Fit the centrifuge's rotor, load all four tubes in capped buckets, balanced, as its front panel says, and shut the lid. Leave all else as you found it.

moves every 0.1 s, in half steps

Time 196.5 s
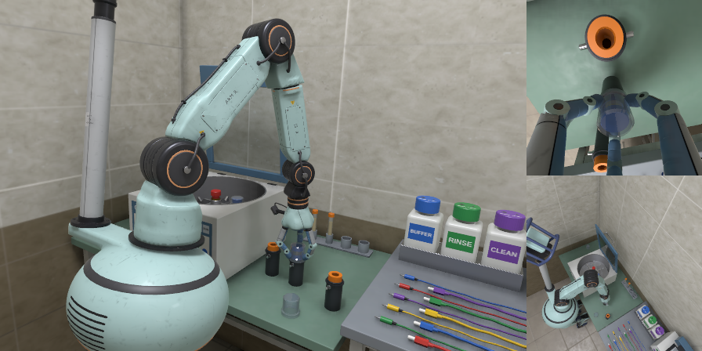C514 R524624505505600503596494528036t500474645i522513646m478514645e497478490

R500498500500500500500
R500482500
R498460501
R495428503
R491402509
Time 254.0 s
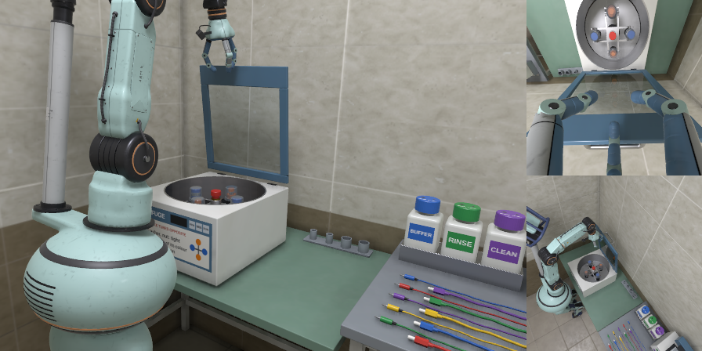C514 R462488575513597520455487589055t500465647i531518646m469518646e421455486

R552446566
R548476563
R536496547
R518502524
R507502510
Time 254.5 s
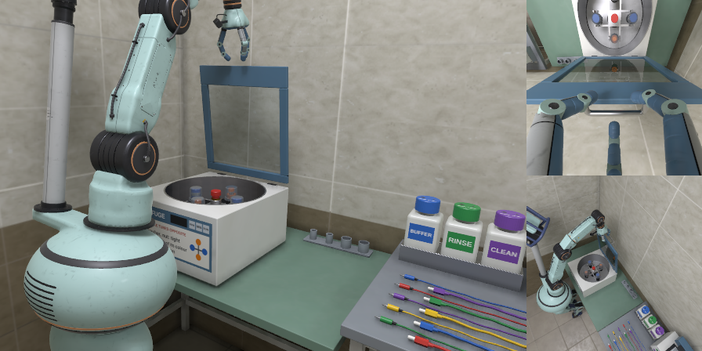C514 R472480587513597520454488588055t500465647i531518646m469518646e430461506

hold
hold
hold
hold
R510500517504500498500t500506500i495497500m505497500
R522500536i492495500m509495500
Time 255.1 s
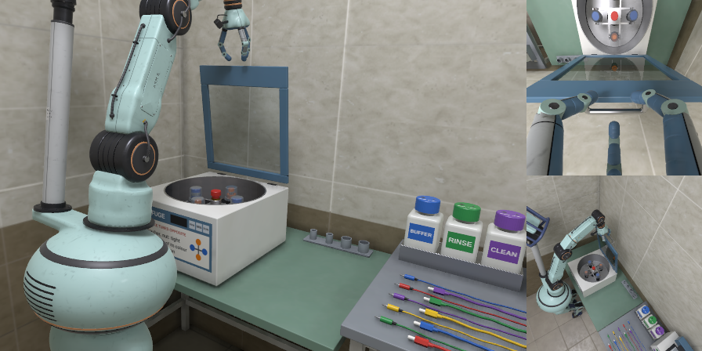C514 R473480589514597522454487588053t500466647i530517646m470517646e431462507

R528508549501502497500t500506500i496498500m504498500
R529520552t500505500i496498500m504498500
R523536540496500502500t500504499i496498499m504498499
R516548524492500506500t500512495i485491494m515491494
R512550516490500507500t500505498i495497498m505497498
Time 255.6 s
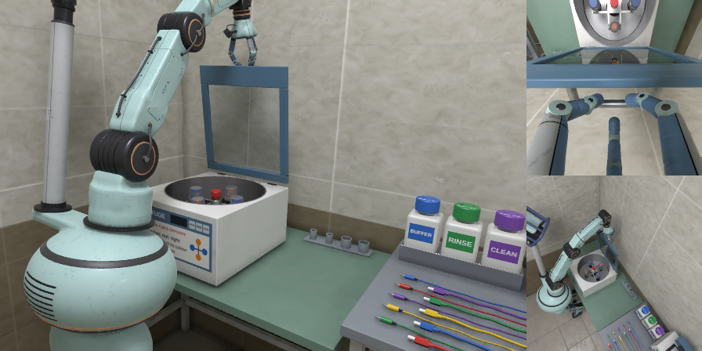C514 R479488600513597519455489588032t500476646i521512645m479512645e438471522

R509546514492500506500t500511496i487493494m513493494
R506528508t500494503i506505504m493504503
R503512501498498501500t500493503i508506504
R498502496t500490504i511507505
R495500494t500496502i504503502m496502502
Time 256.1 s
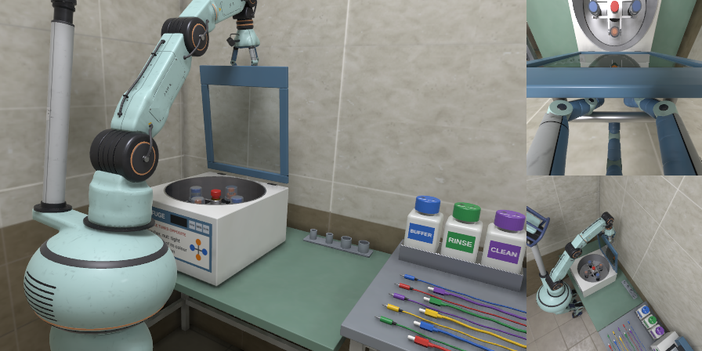C514 R480494601510598515454491588035t500474647i523513647m479512646e439473523

R489500485t500500499i501500500
R483500473497500504500t500502499i499499499
R468504451495500504500i500498499
R454508431494500505500
R440514411492500506500i502498500
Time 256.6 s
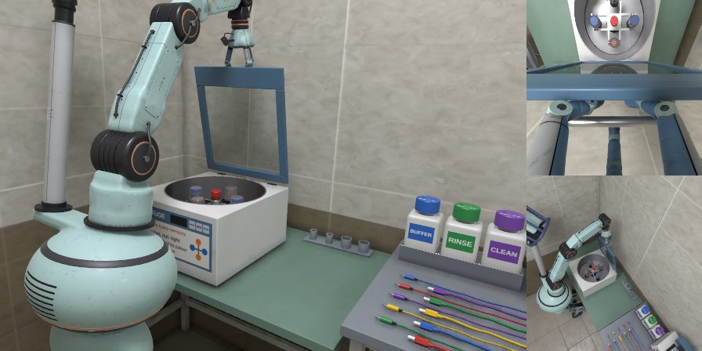C514 R474496592507599511454493589035t500475646i521514646m478513647e433464512

R432524399490500507500
R429534394490500507500i503498501
R430542396488500508500t500499500i504497501
R434552399488500508500i506497501
R436560402488500508500i505497501
